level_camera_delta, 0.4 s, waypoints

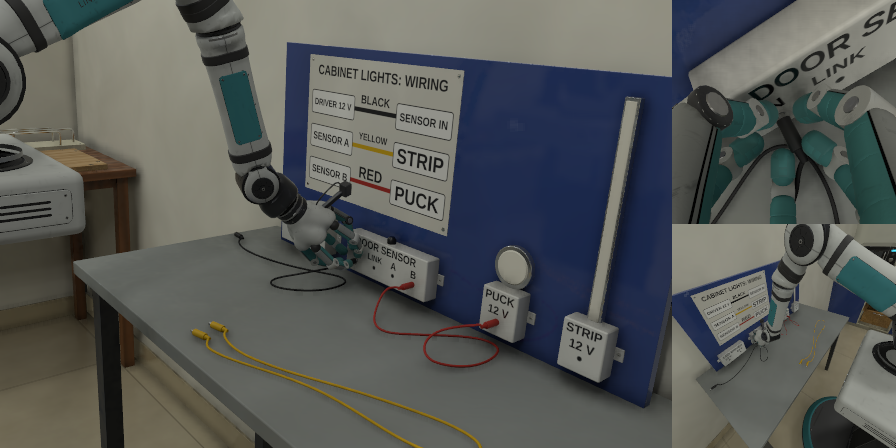R 44 434 1253, 68 64 36, -44 74 -50, 26, tips 0 -20 146, 23 -8 147, 13 17 146, -13 17 146, -22 -7 146. Base. Camera 1301, 2 29 96, 100 -5 0

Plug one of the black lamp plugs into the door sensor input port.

R491494501486496492510t500493501i500500500m502503501r498504501l499499500 B500500500
